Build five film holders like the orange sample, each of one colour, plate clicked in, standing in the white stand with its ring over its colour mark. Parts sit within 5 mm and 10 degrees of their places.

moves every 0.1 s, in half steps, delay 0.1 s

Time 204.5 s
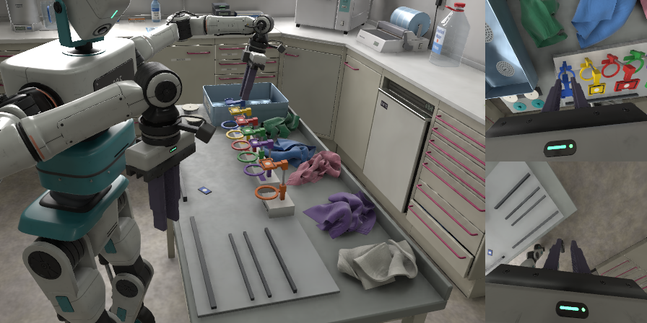C529 R467623407500600500449500414024e403577374 L504637616478597495521500402024e446582635

L463450429500558496529
L452474413500572493500
L449492407499578495500
L450506405496582495500
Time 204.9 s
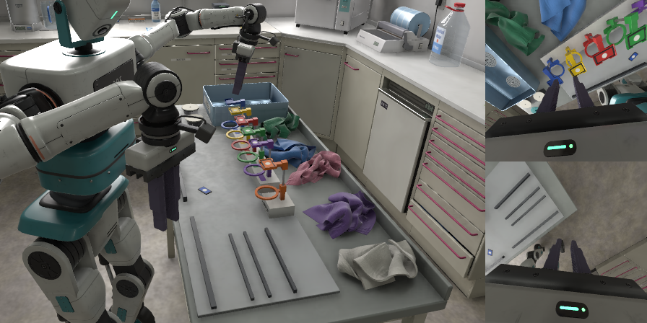C529 R467623407500600500449500414024e403577374 L496628600482598505477501403048e445578635

L452516401496584495500
L453524400493584496500e517480487
L454528398492582498500e524470479
L457534396492582498500
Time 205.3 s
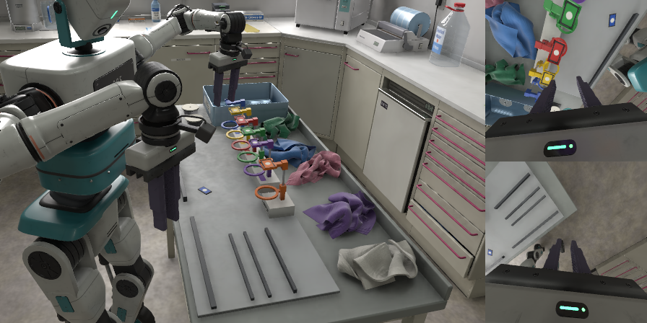C529 R467623407500600500449500414024e403577374 L485632577493599512419501441053e450573632

L462540396489584498500
L466546393488586500500
L469550395490584501500e559476444
L474558396490584501500e565482434
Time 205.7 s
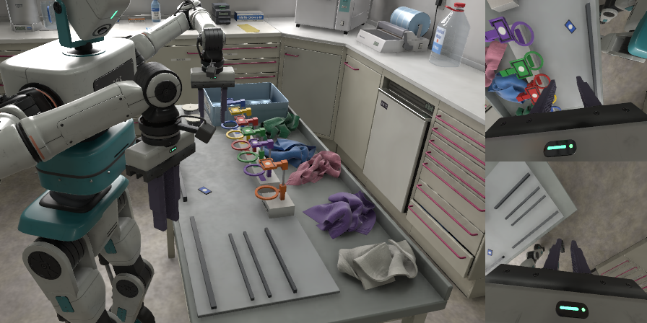C529 R467623407500600500449500414024e403577374 L478640557500600509400501492053e458569625

L478564396489584503500e567494426
L485570400490584506500e569508420
L491576406490578506500e565524418
L500582418492558505500e559534421
